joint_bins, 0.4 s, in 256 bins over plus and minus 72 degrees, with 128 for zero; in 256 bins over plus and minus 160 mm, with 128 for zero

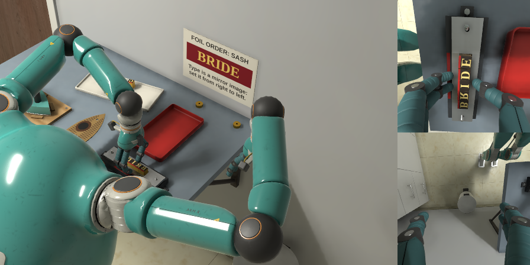R joints 101 113 -60 119 116 -100 -55, 351 -396 220, 0 0 -100, 0 100 0, 126, tips 0 -75 146, 12 74 147, -12 74 147. L joints 113 42 -84 124 -86 78 106, 325 12 42, -2 0 -100, 100 0 -2, 33, tips 0 24 143, 12 -27 145, -12 -26 145. Torso joints 430. Base. Camera -447 -784 1207, 59 42 -68, 60 -80 3

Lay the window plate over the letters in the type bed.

128 128 128 128 128 128 128 255 128 128 128 128 128 128 128 128 128 128 128 128 128 128 128 128 117 128 132 128 128 126 129 128 126 129 128 128 128 128
